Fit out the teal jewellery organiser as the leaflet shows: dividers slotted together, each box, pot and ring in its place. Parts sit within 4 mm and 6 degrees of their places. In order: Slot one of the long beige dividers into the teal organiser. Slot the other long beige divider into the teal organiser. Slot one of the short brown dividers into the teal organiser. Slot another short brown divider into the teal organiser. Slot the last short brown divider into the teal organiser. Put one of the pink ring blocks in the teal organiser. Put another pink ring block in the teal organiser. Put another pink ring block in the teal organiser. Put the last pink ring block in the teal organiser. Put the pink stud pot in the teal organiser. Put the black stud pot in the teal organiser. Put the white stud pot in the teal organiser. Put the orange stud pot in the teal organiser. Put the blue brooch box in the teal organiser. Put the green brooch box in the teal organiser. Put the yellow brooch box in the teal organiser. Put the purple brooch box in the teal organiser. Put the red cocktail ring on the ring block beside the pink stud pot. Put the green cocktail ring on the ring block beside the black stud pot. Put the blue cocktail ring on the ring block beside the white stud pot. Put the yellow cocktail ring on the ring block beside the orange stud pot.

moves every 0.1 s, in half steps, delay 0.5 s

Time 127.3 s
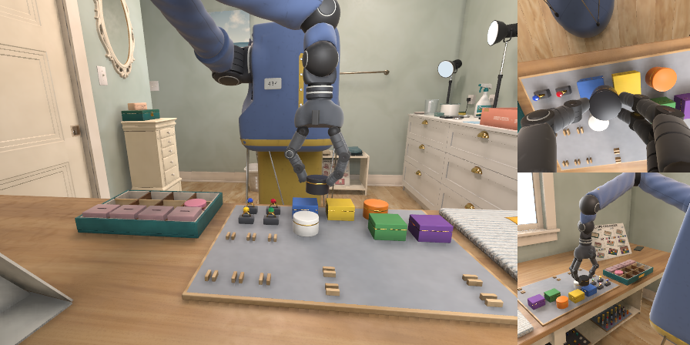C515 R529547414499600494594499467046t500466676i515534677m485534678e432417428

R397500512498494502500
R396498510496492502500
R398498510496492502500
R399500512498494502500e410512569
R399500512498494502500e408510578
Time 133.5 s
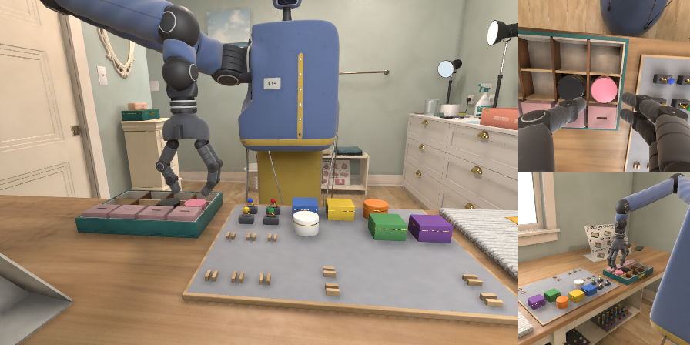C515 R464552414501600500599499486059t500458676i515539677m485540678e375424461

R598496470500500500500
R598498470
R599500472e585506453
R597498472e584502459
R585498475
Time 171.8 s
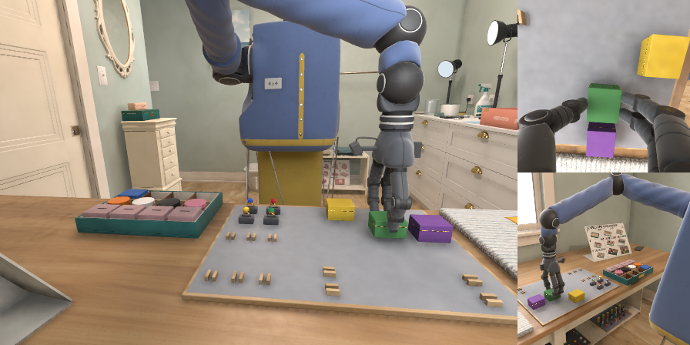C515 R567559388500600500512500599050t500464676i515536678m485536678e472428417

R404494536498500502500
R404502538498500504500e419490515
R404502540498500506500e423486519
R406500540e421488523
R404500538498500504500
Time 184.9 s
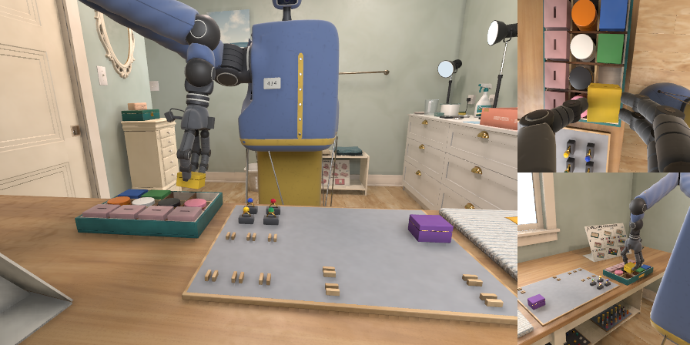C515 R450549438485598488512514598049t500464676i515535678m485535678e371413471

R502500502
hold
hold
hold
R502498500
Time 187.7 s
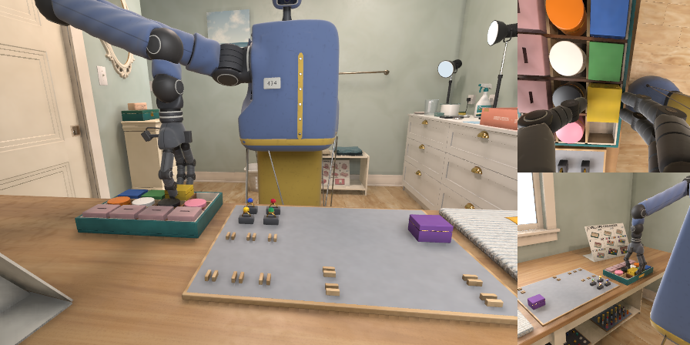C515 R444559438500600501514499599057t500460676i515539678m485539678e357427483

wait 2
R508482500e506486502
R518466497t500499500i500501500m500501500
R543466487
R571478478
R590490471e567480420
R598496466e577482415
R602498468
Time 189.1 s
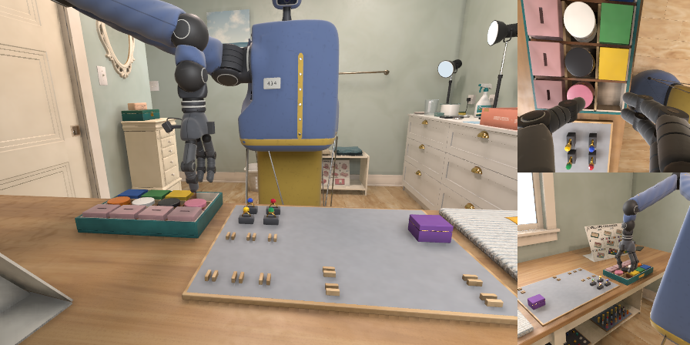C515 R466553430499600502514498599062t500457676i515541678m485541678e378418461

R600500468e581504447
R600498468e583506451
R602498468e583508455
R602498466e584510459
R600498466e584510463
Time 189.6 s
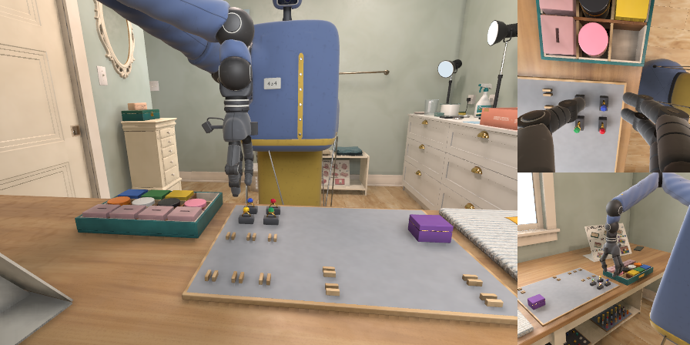C515 R493552420499600501513499599062t500457676i515541678m485541678e403417441

R600498468498500498500e584510467
R602498468e586510471
R600498468e589514473
R600498468e589516477
R602498466e591514481
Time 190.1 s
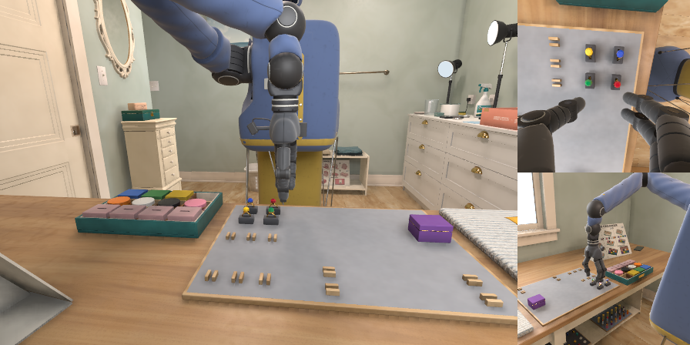C515 R518553411499600501513499599062t500457676i515541678m485541678e424418430

R602498468e591514485
R600498468e591516487
R600500468e594518490
R600500468e594518494
R590500471498498498500e586516499
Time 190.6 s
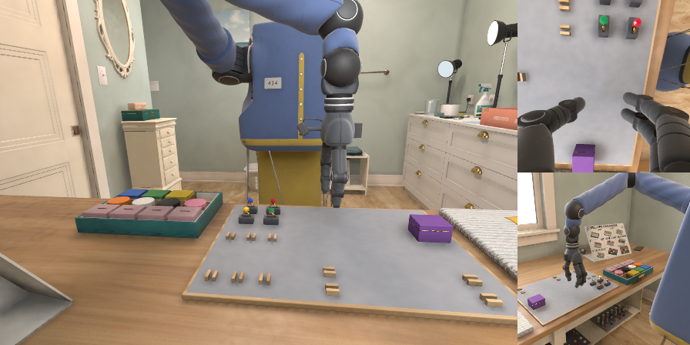C515 R545553401499600501513499599062t500457676i515541678m485541678e450420422

R579498475
R559498482
R541498488
R523498491
R512498495
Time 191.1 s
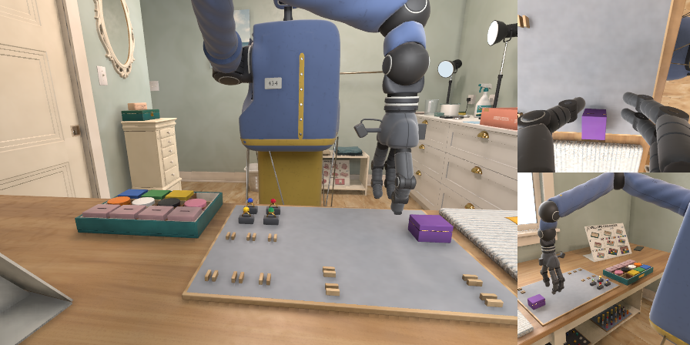C515 R576553390500600501513499599062t500457676i515541678m485541678e482424419

R506496500
R504496502
hold
R502498502
hold
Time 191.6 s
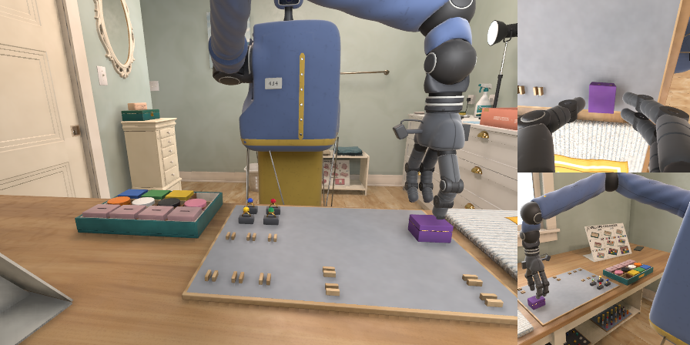C515 R588553386500600501513500599062t500457676i515541678m485541678e492426419

hold
hold
R500510502
R500522502
R500530500
R500532500
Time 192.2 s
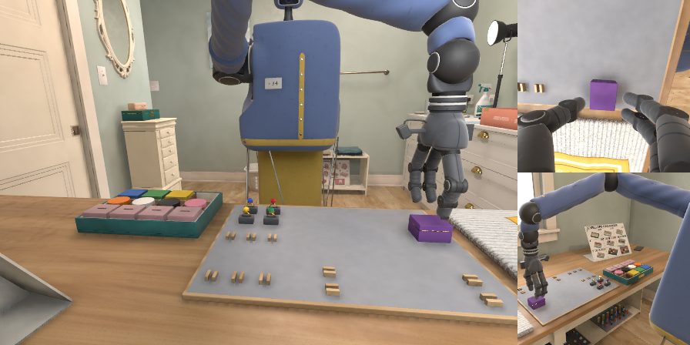C515 R589553385500600500512500599062t500457676i515541678m485541678e492426419

R500528502
R500520500t500504500i500496500m500496500
R500510500t500505500i500495500m500495500
R500504502m500495500
Rt500505500i500495500m500495500
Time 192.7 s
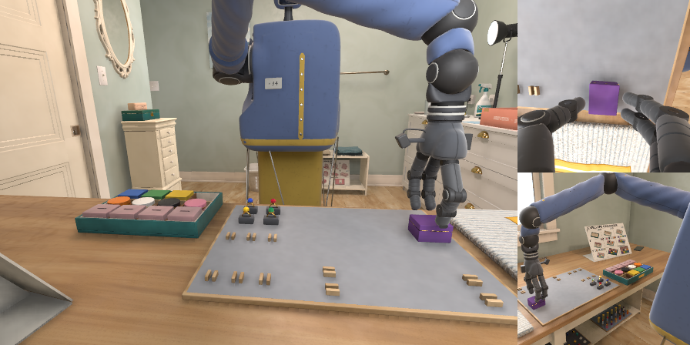C515 R589560385500600500512500599062t500457676i515541678m485541678e493431418

Rt500501500i500499500m500499500
Rt500508499i500494499m500494499
R500494502500500502500t500516496i500488497m500488497
R500478502t500522494i500483496m500483496
R500458502
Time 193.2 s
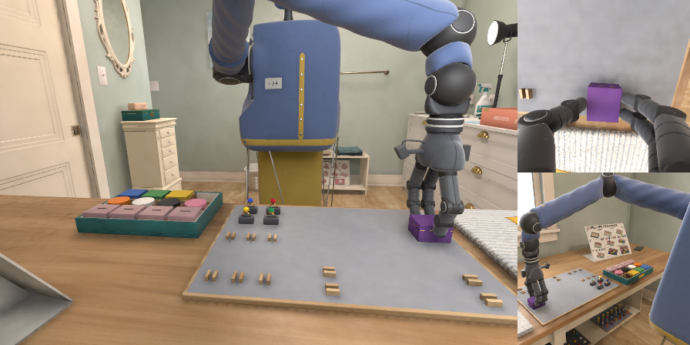C515 R589563385500600500512500599053t500461677i515537678m485537678e493433418

R496434502t500522494i500483496m500482496e491458511
R486418507i500483496
R453438523498500502500
R420468535
R400488540498500504500
R396498540498500504500e414476505
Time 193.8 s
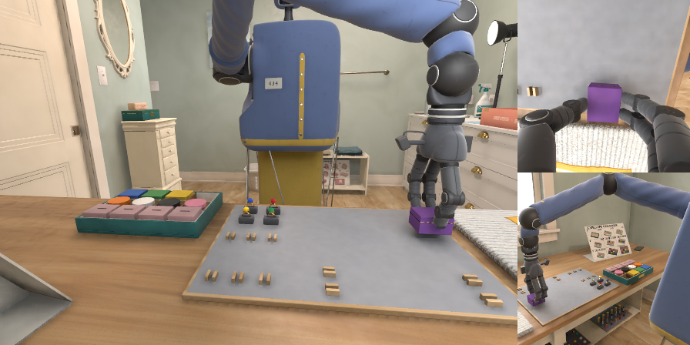C515 R589555385500600500513500599049t500464676i515536678m485535678e493427419

R398502542498500504500e414480507
R398500544498500506500
R398500544498500506500
R400500542498500504500
R398502542498500504500e417488517
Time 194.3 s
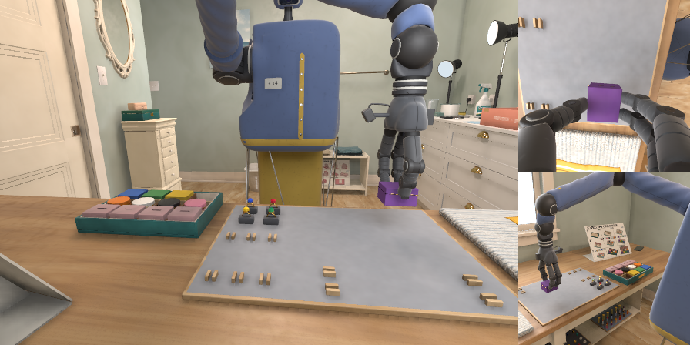C515 R571546393498600498512503599049t500464676i515536678m485535678e477419420

R398502542498502506500e423486521
R400500542498502506500e423490523
R400500542498500506500e419492525
R400500542498500506500e419494527
R400500542498500506500e420494531
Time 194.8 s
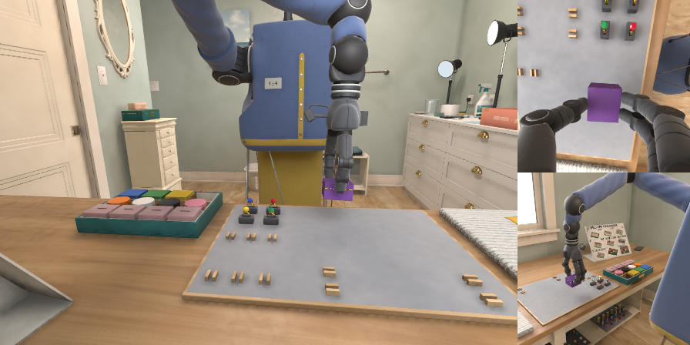C515 R542546404495600494512506599049t500464676i515536678m485535678e452414424

R400500542e418494537
R400500542498500504500e416492541
R400500540498502506500
R402500542498502506500
R402500542498500506500
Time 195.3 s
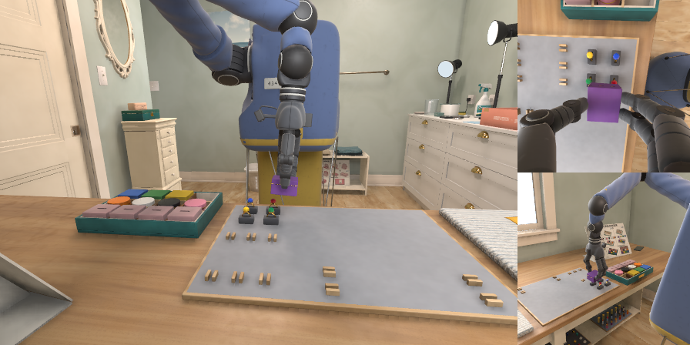C515 R511547417490599491513510599049t500464676i515536678m485535678e425410433

R402500540496500506500e415502553
R408500538e421502557
R422502535498500504500e431508550
R445508525
R467512516500502504500
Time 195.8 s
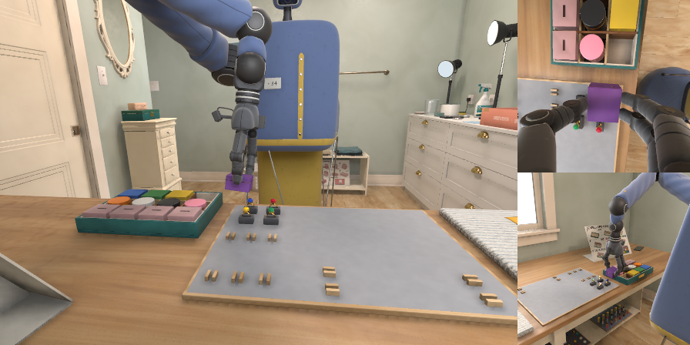C515 R485548428487599489513512598049t500464676i515536678m485535678e406409443

R484512507
R496508502
R500504504
R500502504
hold
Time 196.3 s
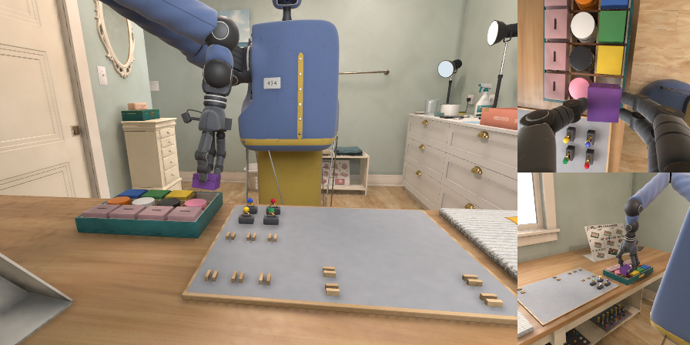C515 R464550436485598487512515598049t500464676i515536678m485535678e387410457

hold
hold
hold
hold
R504504502500498502500
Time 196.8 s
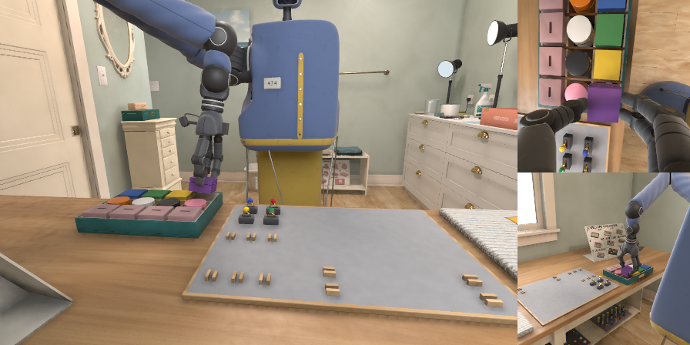C515 R462552437484598488513514598049t500464676i515536678m485535678e385412457

R504512500
R502514500
R502512502
R506508506502500498500
R508502506504498494500
R502502500509498487500
R494506496515500481500
R490510495515500479500
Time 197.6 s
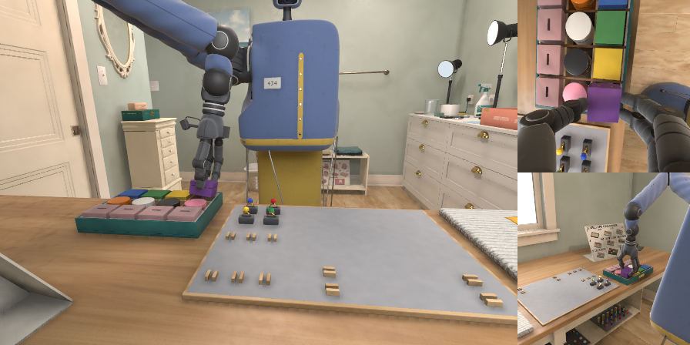C515 R463555437483598488512514598049t500464676i515536678m485535678e387415454

R492514492513500483500t500516495i500487497m500487497e444532543
R496506494508500492500t500506499i500496499m500496499
Rt500499500i500501500m500501500
Rt500498500i500502500m500502500
Rt500497500i500503500m500503500
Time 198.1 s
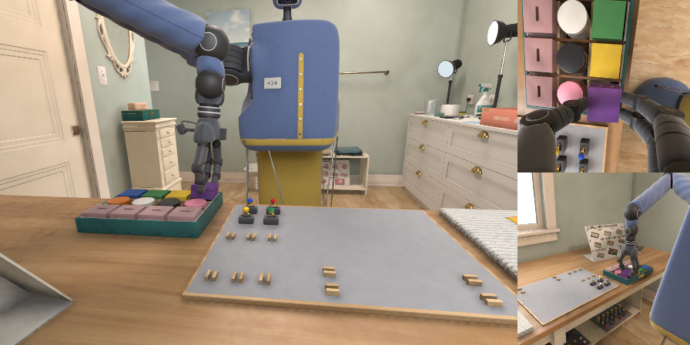C515 R462557437494600496512505599049t500464676i515535678m485535678e374421463

Rt500497500i500503500m500503500
hold
Rm500502500
hold
Rt500499500
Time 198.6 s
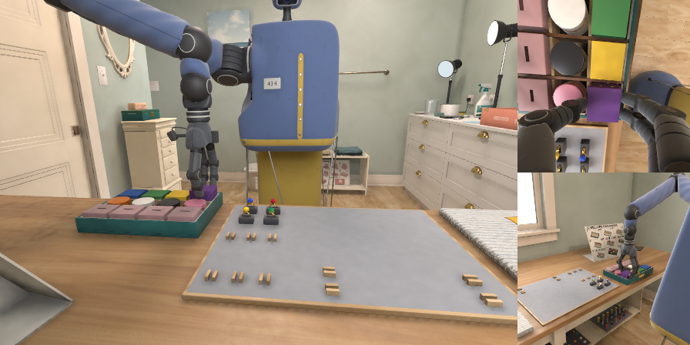C515 R461559436499600501512500599054t500461676i515537678m485537678e371423466

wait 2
R508480502
R518464497t500504500i500496500m500496500
R547468487t500512500i500488500m500488500
R577480477e561484444
R596492470500500500500t500512500i500489500m500488500e580488429
R606498468t500504500i500498500m500497500e584496427
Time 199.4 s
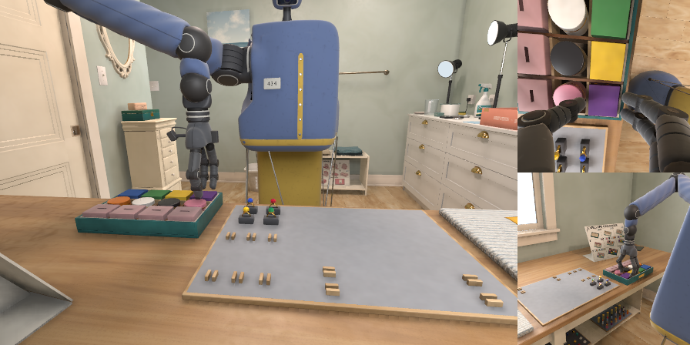C515 R461558436499600501512500599060t500458676i515540678m485541678e371422466

R606502468500500498500t500505499i500496499m500496499e586502431
R604500468t500503500i500497500m500497500e584504437
R597500472t500504500i500496500m500496500e581508445
R587500477t500503501i500497501m500496501e569508456
R565500482i500496500m500496500e548504471
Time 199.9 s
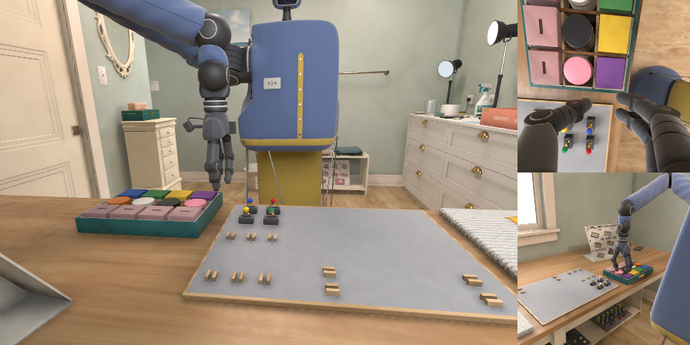C515 R479553430499600500512500599033t500472676i515528678m485528678e390417450

R543500487t500507498i500495499m500494499
R526498494t500501500i500498500m500499500
R516498497
R510498499
R506498500
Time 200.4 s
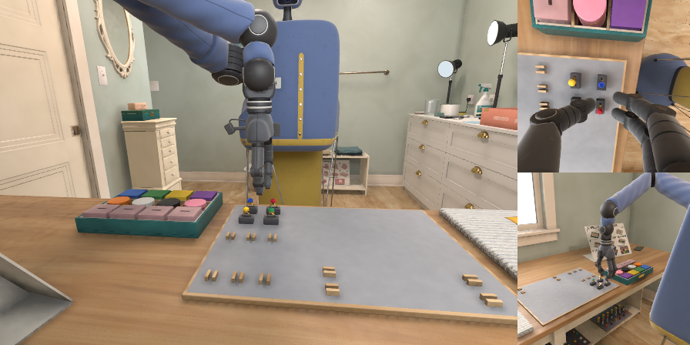C515 R503554422499600501513499599025t500476676i515524678m485524678e409417437

R504498500
hold
hold
hold
hold
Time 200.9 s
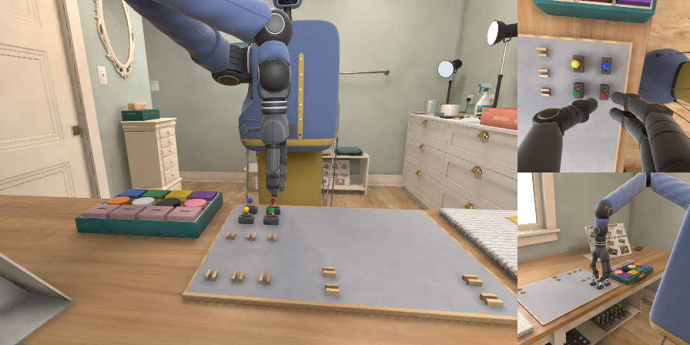C515 R510554419500600500512500599020t500478677i515521678m485521678e416417434

R502508502
R502520502
R502526502
R504526502
R504524504
R502520502
R502510500
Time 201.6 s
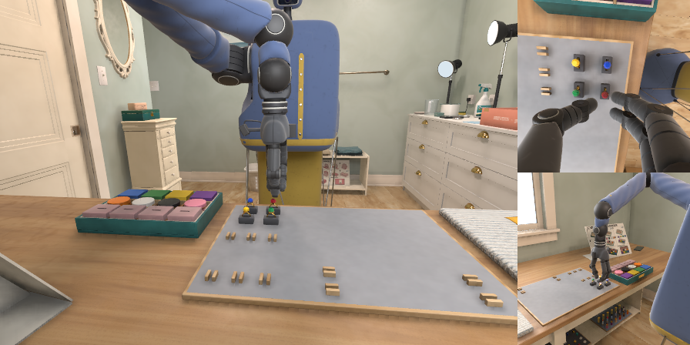C515 R510555419500600500512500599021t500478677i515521678m485521678e416419433

R502502502
hold
Rt500505500i500495500m500495500
hold
Rt500505500i500495500m500495500
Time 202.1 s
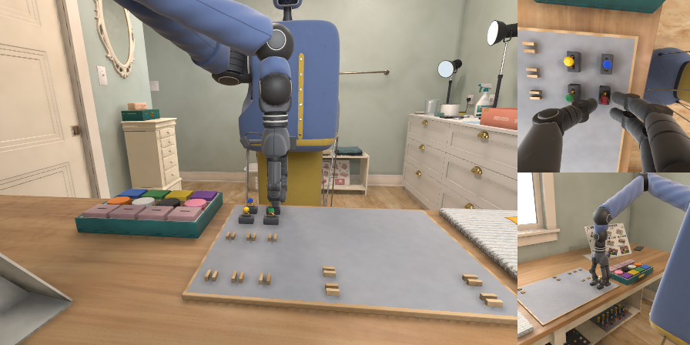C515 R511562419500600500512500599021t500478677i515521678m485521678e417424431

Rt500505500i500495500m500495500
Rt500505500i500495500m500495500
Rt500501500i500499500m500495500
Rm500495500
Ri500500499m500495500
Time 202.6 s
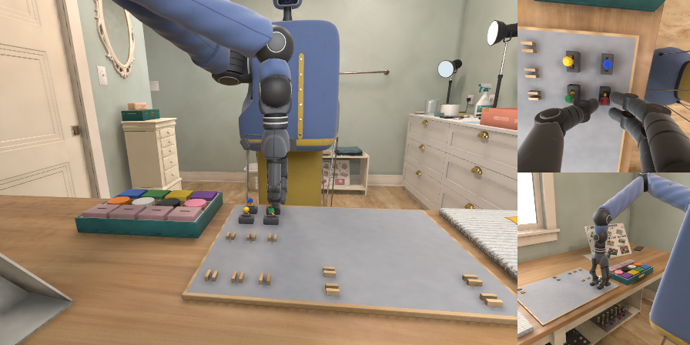C515 R511563419500600500512500599013t500482677i515517678m485517678e417424431

Rt500504499i500497499m500499499
Rt500505498i500495499m500499499
R502490502
R502476502
R500458502i500495498e493470514
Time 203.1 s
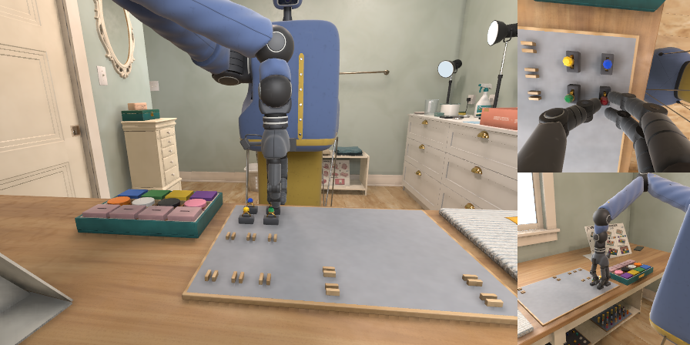C515 R511562419500600500512500599006t500484677i515516679m485510678e417424431

R498442500t500503499e489460521
R480444495e472466528
R447460483500502500500e446478537
R420478475500504502500
R410492471500504502500
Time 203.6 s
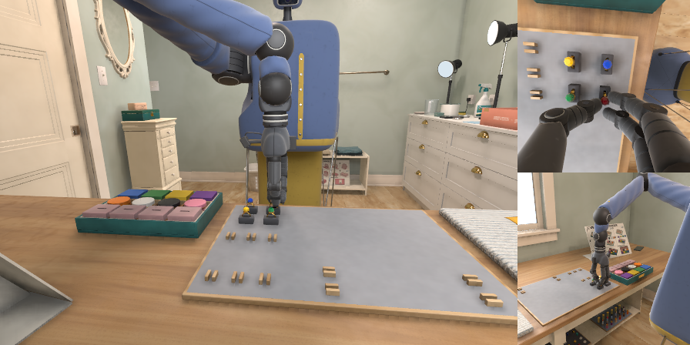C515 R511559419500600500512500599004t500486676i515516679m485509677e416420432

R408502471500506502500
R406504471500506502500e430510542
R408502471500504502500e436506544
R410500471500504502500e438510544
R416500475500504502500e448512539
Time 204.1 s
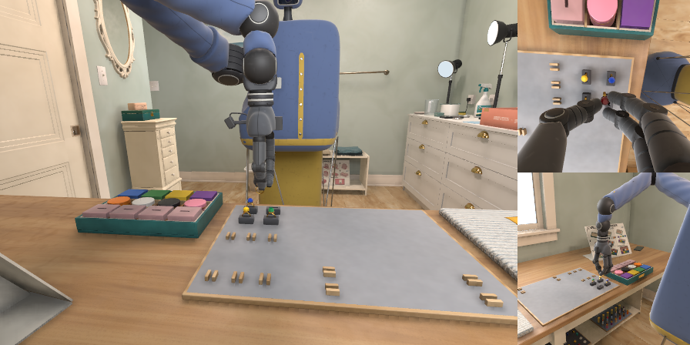C515 R497549415500600500514500599003t500486676i515516679m485509677e402415443

R429500478500504502500e460508530
R449502485500504502500
R467502490
R482502495
R490502497
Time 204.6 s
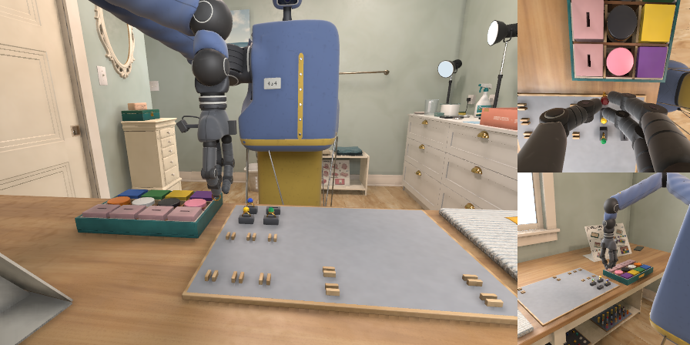C515 R473550408499600501518499598003t500486676i515516679m485509677e387417453

R494502498
hold
hold
R502498502
hold
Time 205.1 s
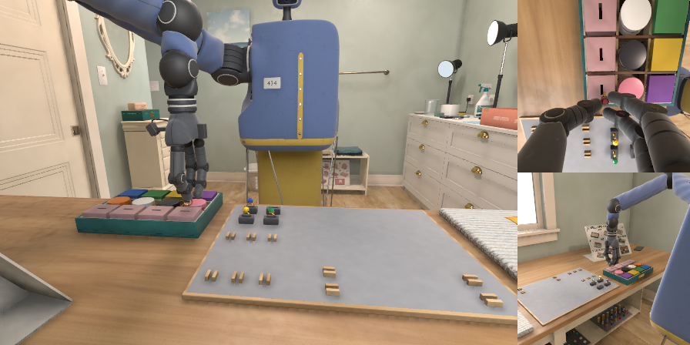C515 R460552404499600501521499598003t500486676i515516679m485509677e380419458

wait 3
R500498502
R498502502
R498504502
R500502502
R500500502
R502500502
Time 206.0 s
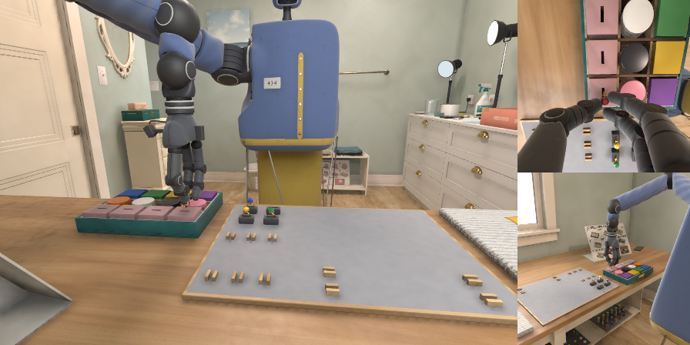C515 R459552403499600501521499598003t500486676i515516679m485509677e379419459

R502502502
R502502502
R502502502
R502502502
R502498502
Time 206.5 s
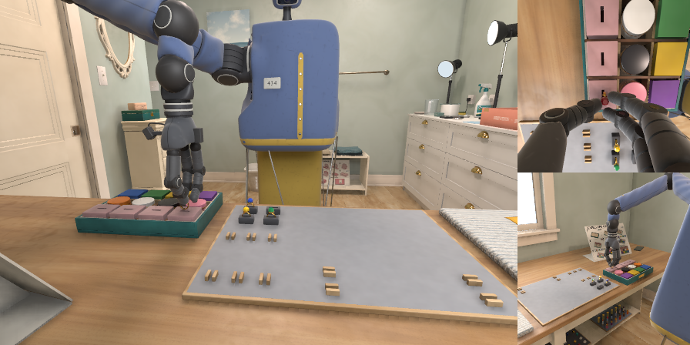C515 R458554404499600501521499598003t500486676i515516679m485509677e379420459

R502496502
hold
hold
hold
hold
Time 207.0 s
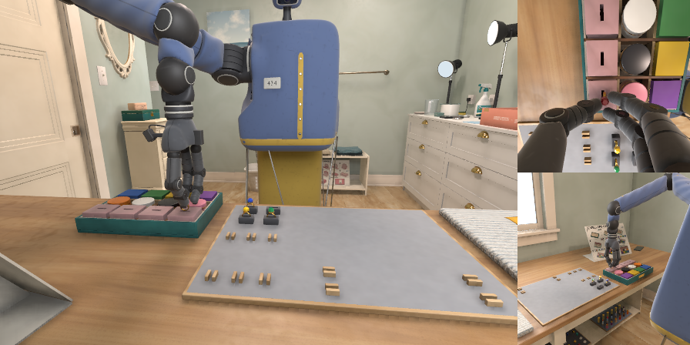C515 R458554404499600501521499598003t500486676i515515678m485509677e379421458

hold
R502498500
R502498498
R502498496
R502498496
R500498496
R500498496
R502498500
R504500504
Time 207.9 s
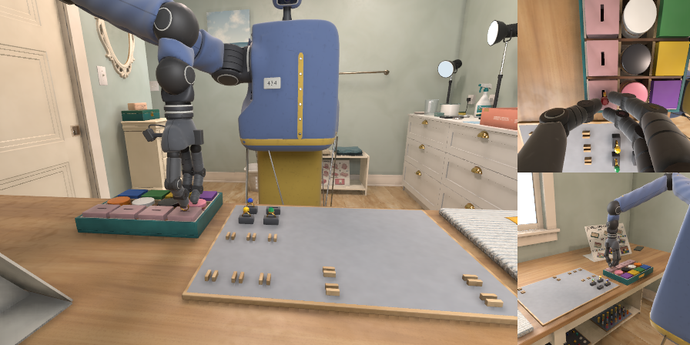C515 R458554403499600501521499598003t500486676i515516678m485509677e379421458

R502500506
R502500506
R502500506
hold
hold
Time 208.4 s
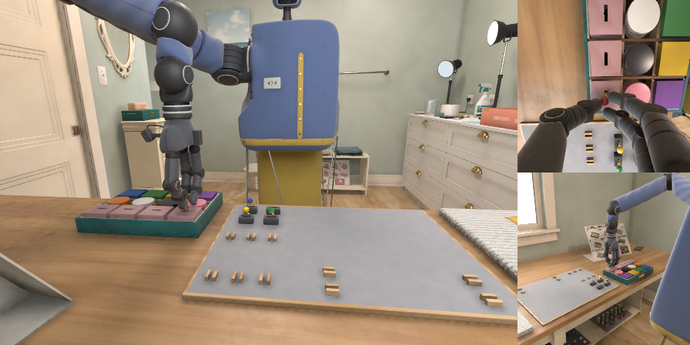C515 R458554402499600501521499598004t500486676i515516678m485509677e379421458

hold
hold
R502494502
R502488502
Ri500494498
